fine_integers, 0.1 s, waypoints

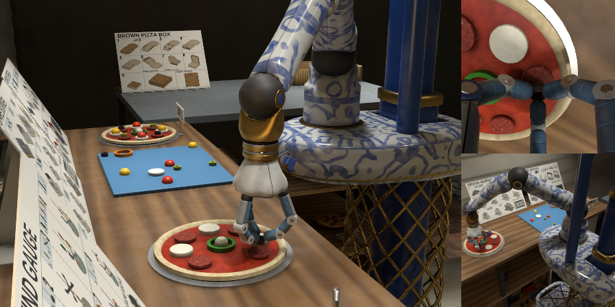R 412 417 41, 1 -2 -100, -8 100 -2, 13, tips 0 -15 132, 13 7 132, -12 7 132. Base. Camera 743 1281 459, -30 -91 -27, -95 31 -1
41219,41744,4123,-1272,31331,-286,1348,0,-1516,13217,1271,743,13247,-1248,706,13222,0,0,0

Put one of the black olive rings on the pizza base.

41300,41686,2234,-1264,31310,-173,0,0,-1216,13017,628,430,12836,-748,506,12922,-9,-25,1
